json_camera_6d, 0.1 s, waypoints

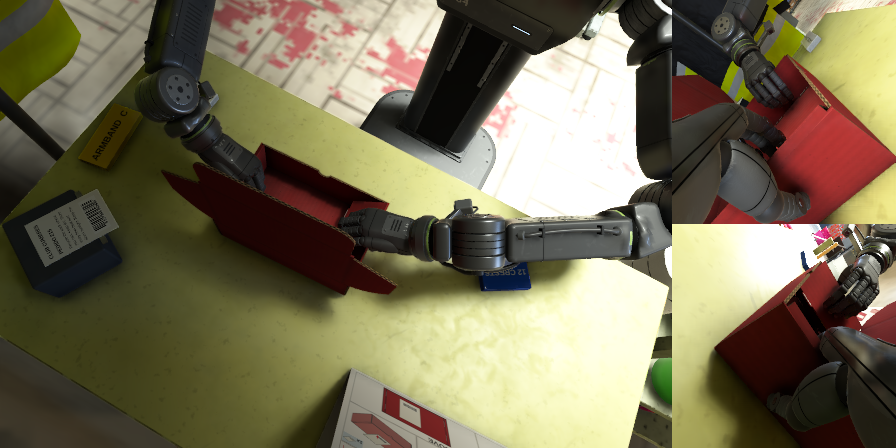R -157 -64 764, -6 55 83, 93 34 -16, 3, tips 14 35 102, 18 50 104, 5 50 104, -10 50 102, -23 50 92. L 41 23 718, -40 34 85, 84 51 19, 38, tips 11 -15 104, 18 -66 105, 3 -66 105, -11 -62 102, -23 -64 92. Base. Camera 730, 8 -34 -94
{"right": {"position": [-0.157, -0.064, 0.764], "rotation": [0.371, -0.764, 0.527, 0.927, 0.340, -0.159], "gripper": 0.003, "thumb": [0.014, 0.035, 0.102], "index": [0.018, 0.050, 0.104], "middle": [0.005, 0.050, 0.104], "ring": [-0.010, 0.050, 0.102], "little": [-0.023, 0.050, 0.092]}, "left": {"position": [0.041, 0.023, 0.718], "rotation": [0.366, -0.792, 0.488, 0.839, 0.508, 0.195], "gripper": 0.038, "thumb": [0.011, -0.015, 0.104], "index": [0.018, -0.066, 0.105], "middle": [0.003, -0.066, 0.105], "ring": [-0.011, -0.062, 0.102], "little": [-0.023, -0.064, 0.092]}, "base": [0.000, 0.000, 0.000]}

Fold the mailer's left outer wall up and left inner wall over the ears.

{"right": {"position": [-0.157, -0.063, 0.766], "rotation": [0.387, -0.756, 0.528, 0.922, 0.329, -0.206], "gripper": 0.001, "thumb": [0.020, 0.066, 0.083], "index": [0.017, 0.029, 0.093], "middle": [0.004, 0.041, 0.098], "ring": [-0.010, 0.046, 0.100], "little": [-0.023, 0.046, 0.091]}, "left": {"position": [0.045, 0.032, 0.735], "rotation": [0.421, -0.748, 0.514, 0.853, 0.519, 0.058], "gripper": 0.032, "thumb": [0.015, -0.020, 0.104], "index": [0.018, -0.063, 0.105], "middle": [0.003, -0.066, 0.104], "ring": [-0.010, -0.061, 0.102], "little": [-0.023, -0.064, 0.092]}, "base": [0.000, 0.000, 0.000]}
